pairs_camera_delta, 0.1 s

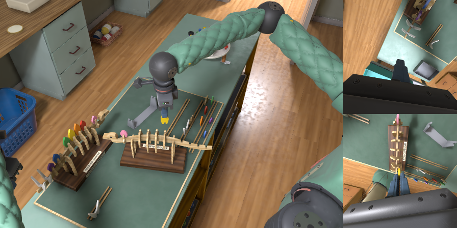R -25 -3 1073, 0 67 74, -13 -73 67, 5. L -468 208 889, 0 68 74, 99 11 -10, 0. Camera 1069, 0 -68 -73

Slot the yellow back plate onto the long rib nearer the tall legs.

R: position x=-16 y=-1 z=-10 rotation rx=+0.0 ry=+5.5 rz=+6.5 grip=-5 | L: position x=+0 y=+0 z=+0 grip=+1
